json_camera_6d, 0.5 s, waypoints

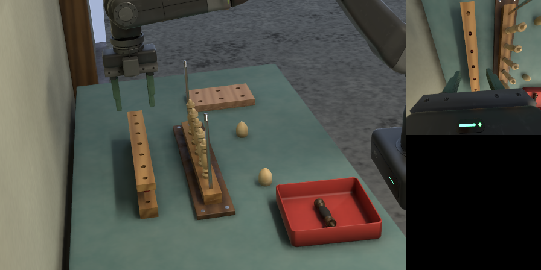R -146 -71 1434, 7 89 45, 99 -13 11, 60. Base. Camera 736, -6 -89 -44
{"arm": {"position": [-0.146, -0.071, 1.434], "rotation": [-0.155, -0.432, 0.889, 0.986, -0.129, 0.109], "gripper": 0.060}, "base": [0.000, 0.000, 0.000]}

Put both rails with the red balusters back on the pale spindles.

{"arm": {"position": [-0.143, -0.032, 1.437], "rotation": [-0.154, -0.431, 0.889, 0.986, -0.128, 0.109], "gripper": 0.054}, "base": [0.000, 0.000, 0.000]}
